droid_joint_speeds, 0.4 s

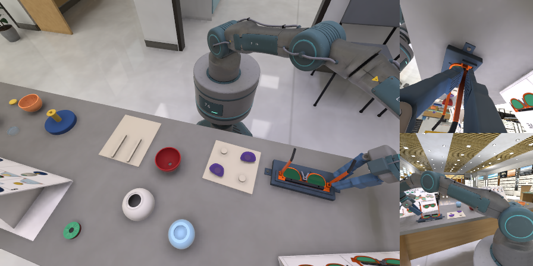R joints -67 62 40 -26 99 134, 388 577 61, 27 -48 -84, 90 43 5, 8. Torso joints 107. Base. Camera 761 366 644, -45 -33 -83, -54 84 -5

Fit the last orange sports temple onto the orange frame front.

[0.00, 0.01, 0.03, 0.00, -0.03, 0.02, 1.00, 0.000, 0.000, 0.000, 0.000]
